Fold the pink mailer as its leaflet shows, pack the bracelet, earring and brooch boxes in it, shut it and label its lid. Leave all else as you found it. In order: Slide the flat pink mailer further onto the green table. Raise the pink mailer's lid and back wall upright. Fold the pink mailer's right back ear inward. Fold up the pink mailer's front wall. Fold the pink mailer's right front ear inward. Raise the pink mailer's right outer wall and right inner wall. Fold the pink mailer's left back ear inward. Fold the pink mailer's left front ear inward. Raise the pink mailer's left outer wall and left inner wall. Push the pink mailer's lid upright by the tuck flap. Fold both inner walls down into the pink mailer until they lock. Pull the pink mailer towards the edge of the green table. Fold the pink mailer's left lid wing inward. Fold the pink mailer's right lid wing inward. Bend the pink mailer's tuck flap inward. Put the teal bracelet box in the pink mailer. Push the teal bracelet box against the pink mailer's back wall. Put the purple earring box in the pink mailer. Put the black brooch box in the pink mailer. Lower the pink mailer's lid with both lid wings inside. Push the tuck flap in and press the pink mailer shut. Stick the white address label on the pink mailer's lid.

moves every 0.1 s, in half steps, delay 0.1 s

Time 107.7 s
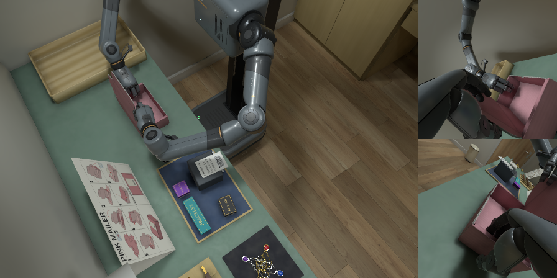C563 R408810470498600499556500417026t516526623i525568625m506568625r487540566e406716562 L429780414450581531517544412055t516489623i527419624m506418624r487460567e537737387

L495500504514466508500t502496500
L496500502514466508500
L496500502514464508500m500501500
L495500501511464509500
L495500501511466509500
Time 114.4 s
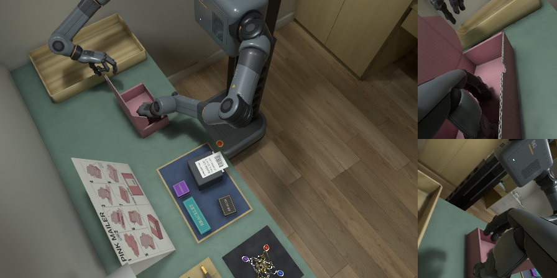C563 R383781476523596483597480516054t516512623i527582625m506582625r487540567e405718534 L432816436500600499590499457055t517489624i527418625m506418624r487460567e519722386

hold
Lt501495500
hold
R498502496
R505502487
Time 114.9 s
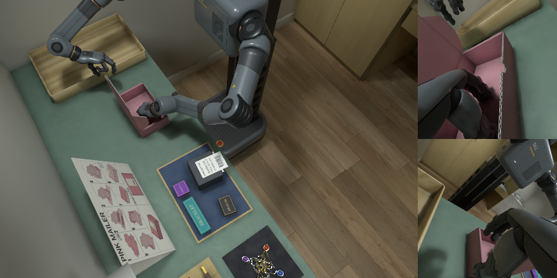C563 R382781476522596483597480516054t516512623i527582625m506582625r487540567e406718534 L432816436500600499590499457055t517489624i527418625m506417624r487460567e519722386

R520502466
R533502448
R537502441
R537504457 Lt502494500i500499500
R534504490498504499500e494486529
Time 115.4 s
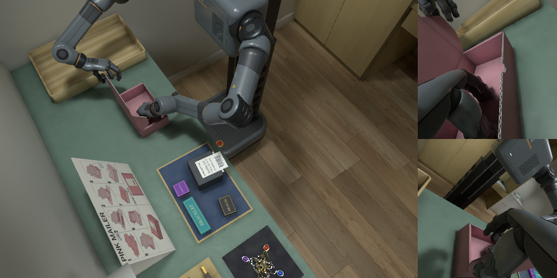C563 R391781465522596483597480516054t516512623i527582625m506582625r487540565e406718530 L432816436500600499590499457055t517489624i527418625m506417624r487460567e519722386

R527506509496512495500e491488550
R516506505491524492500
R506506497489530491500t501501500
R503504495489532491500t501502500 Lm500500501
R500504496488534488500r500500501
